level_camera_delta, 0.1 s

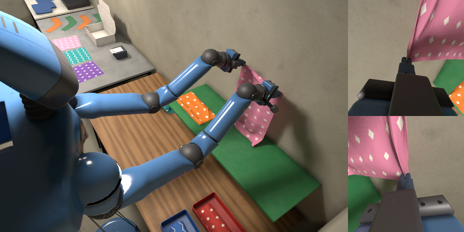R 460 682 810, 78 41 48, 35 -91 21, 3. L 339 656 1004, 78 41 48, -34 91 -21, 2. Base. Camera 1348, 1 72 70, 100 -2 0

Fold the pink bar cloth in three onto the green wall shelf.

R485511491498500503502 L486512490498500503498 B500500500
